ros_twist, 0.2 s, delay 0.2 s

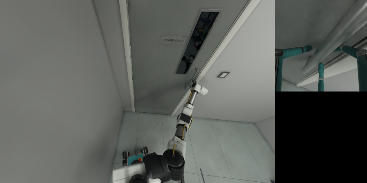R 744 -807 1027, 80 -23 -56, -27 -96 0, 52, tips 0 -33 199, 27 16 198, -28 16 199. Base. Head -10 52. Camera 68 -25 1903, 60 -10 -79, -17 -99 -1

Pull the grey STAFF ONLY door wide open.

twist: {linear: {x: 0.000, y: 0.000, z: 0.000}, angular: {x: 0.00, y: 0.00, z: 0.00}}
gripper: {position: 0.021}
thumb: {thumb_x: 0.000, thumb_y: 0.035, thumb_z: 0.000}
index: {index_x: -0.026, index_y: -0.017, index_z: 0.000}
middle: {middle_x: 0.026, middle_y: -0.011, middle_z: 0.000}
cmd_vel: {linear: {x: 0.000, y: 0.000}, angular: {z: 0.00}}
head: {pan: 0.00, tilt: 0.00}
